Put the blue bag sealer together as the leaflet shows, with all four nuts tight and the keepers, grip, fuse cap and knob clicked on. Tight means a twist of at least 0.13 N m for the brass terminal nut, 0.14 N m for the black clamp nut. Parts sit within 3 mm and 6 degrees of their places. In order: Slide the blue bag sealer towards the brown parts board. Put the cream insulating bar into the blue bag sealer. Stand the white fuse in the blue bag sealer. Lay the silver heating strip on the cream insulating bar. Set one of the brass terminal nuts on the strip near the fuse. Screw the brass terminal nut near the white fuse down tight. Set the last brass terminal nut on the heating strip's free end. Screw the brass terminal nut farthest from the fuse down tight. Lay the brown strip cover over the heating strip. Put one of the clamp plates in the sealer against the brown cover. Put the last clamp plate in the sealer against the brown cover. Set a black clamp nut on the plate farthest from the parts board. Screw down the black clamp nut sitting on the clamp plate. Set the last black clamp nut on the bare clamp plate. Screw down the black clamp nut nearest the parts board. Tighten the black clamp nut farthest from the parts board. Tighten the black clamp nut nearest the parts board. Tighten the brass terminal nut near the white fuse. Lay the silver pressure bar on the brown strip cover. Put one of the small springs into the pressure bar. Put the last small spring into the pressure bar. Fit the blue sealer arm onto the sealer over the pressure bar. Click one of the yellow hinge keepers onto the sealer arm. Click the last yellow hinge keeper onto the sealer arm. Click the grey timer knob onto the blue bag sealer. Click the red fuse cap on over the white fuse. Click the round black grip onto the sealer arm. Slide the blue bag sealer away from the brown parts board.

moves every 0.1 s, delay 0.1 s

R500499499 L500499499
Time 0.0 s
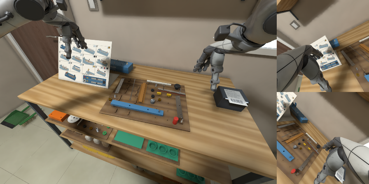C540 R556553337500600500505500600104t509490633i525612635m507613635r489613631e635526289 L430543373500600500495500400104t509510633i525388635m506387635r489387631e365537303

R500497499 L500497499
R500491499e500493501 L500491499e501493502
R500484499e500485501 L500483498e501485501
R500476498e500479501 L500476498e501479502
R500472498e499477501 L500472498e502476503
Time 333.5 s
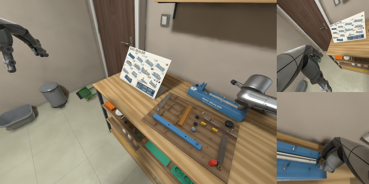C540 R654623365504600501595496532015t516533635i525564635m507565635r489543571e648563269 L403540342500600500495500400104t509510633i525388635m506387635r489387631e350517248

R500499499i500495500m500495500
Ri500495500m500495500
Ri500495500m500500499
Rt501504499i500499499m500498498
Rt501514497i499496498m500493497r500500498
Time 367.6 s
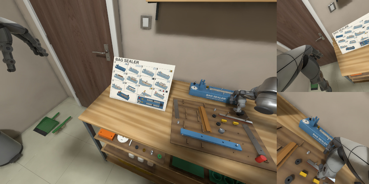C540 R632619360500600494525506597023t515525622i517580624m506547580r489543572e651542256 L403540342500600500495500400104t509510633i525388635m506387635r489387631e350517249

R474506495499466506500t500503500i500497500
R474507494498466506500t499495501i501496499
R475508494498466506500t500506498i502489496m500500497r500500497
R475508495498466507500t500503499i500498499m501500500r501500500
R474508495498466507500i499504501m500500501
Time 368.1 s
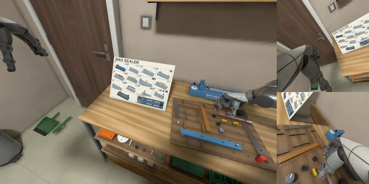C540 R619623357496599489464509593017t515525623i518569622m507547579r489543571e650540259 L403540342500600500495500400104t509510633i525388635m506387635r489387631e350517249

R473508494498465508500
R473508494498465508500
R473509494498466508500
R474510495498466508500
R477510495498470508500
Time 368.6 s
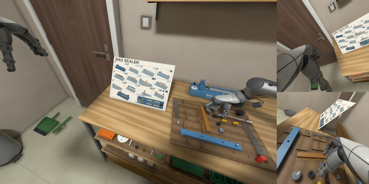C540 R606628354493598483416503555015t516529622i517573623m507547580r490543571e648549271 L403540342500600500495500400104t509510633i525388635m506387635r489387631e350517249

R482510496498477506500e488520527
R488507497498486504500e491511519 Le500501503
R495503498499493502500
hold
R500498499
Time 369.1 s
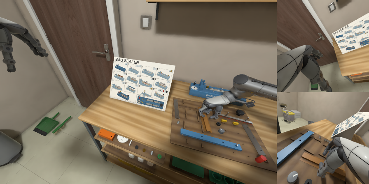C540 R598633352491597478403496522015t516529622i517573623m507547580r490543571e643558281 L403540342500600500495500400104t509510633i525388635m506387635r489387631e351517248

hold
R499501499
R498505499500501500500
R499509498
R499511498
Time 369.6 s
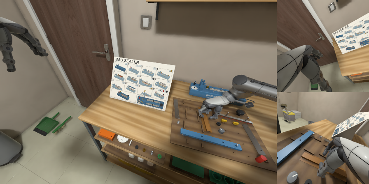C540 R597634352490597478403495522015t516529622i517573623m507547580r490543571e643559281 L403540342500600500495500400104t509510633i525388635m506387635r489387631e351517248

R500510498501500500500
R500509499
R500506500
hold
hold
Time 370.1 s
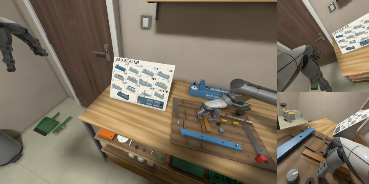C540 R597639352490597478403495522015t516529622i517573623m507547580r490543571e643561281 L403540342500600500495500400104t509510633i525388635m506387635r489387631e351517248

hold
Rt500501500i500498500
Rt501504500i501495500
hold
Rt501504500i501495500
Rt500504500i500495500
Rt501504500i500495500
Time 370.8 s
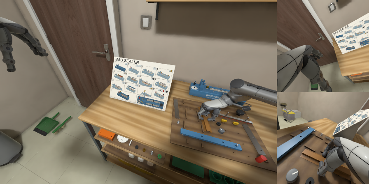C540 R597639352490597478403495522009t517532622i519568624m507547580r490543571e643561281 L403540342500600500495500400104t509510633i525388635m506387635r489387631e351517248

Rt500504500i500495500
Rt500502499i500497498
Rt500507498i501492496m500500497r499500497
Rt501512496i503488494
R500499499t500509497i501492497m500500496r500500497
R500495499t500510497i501491497m500500497r500500497
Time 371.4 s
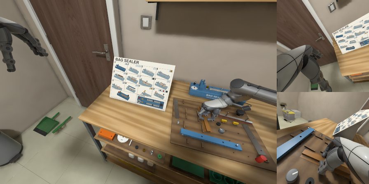C540 R597639352490597478403495522004t517535622i519564623m507547577r489543569e643561281 L403540342500600500495500400104t509510633i525388635m506387635r489387631e351517248

R500490499t501511497i501490496m500500497r500500497
R499485499t501512496i502489495m500500497r500500497
R499483499t501513496i502487494m500500497r500501497
R499484499t501514495i503486493m500500497r500501497
R500488499t501514495m500500497r500501497
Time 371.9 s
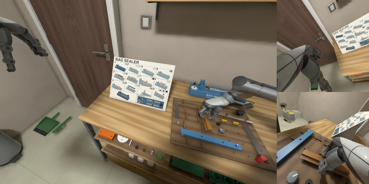C540 R597633352490597479403495522003t517536622i518564624m507547572r489544564e644558280 L403540342500600500495500400104t509510633i525388635m506387635r489387631e351517248

Rt501514495m500501497r500501498
Rt501514495r500501498
Rt501514495m500501498r500501499
R500499499t501514495r500501499
R501497500500501500500t501513495
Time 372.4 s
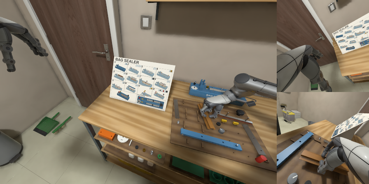C540 R597631352490597478403495522003t517536622i520564624m507548568r489546561e644557280 L403540342500600500495500400104t509510633i525388635m506387635r489387631e351517248

R504493503500505500500t501513495
R509488509500510500500t501513495
R518484518500519500500t501513495
R526482526500527500500t501513494e503487496
R530483531500531500500t501514494
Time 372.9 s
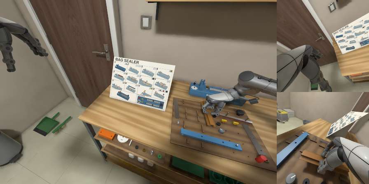C540 R603626358486597480409496541003t517537622i520564624m507548567r489546560e645554278 L403540342500600500495500400104t509510633i525388635m506387635r489387631e351517248

R532484534500534499500t501514495
R532486534501535499500t501513495
R532487533501535499500
R532489533501535499500
R532490534501535499500e497488505
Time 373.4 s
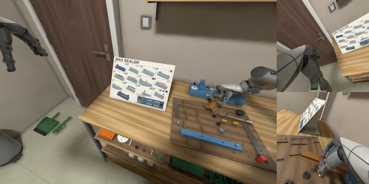C540 R617620374478597489444497583003t517536622i520564624m507548567r489546560e645550276 L403540342500600500495500400104t509510633i525388635m506387635r489387631e351517248

R532491534501535499500
R532492534501535499500
R531494534501535499500
R530496534502535498500
R529499533501534498500
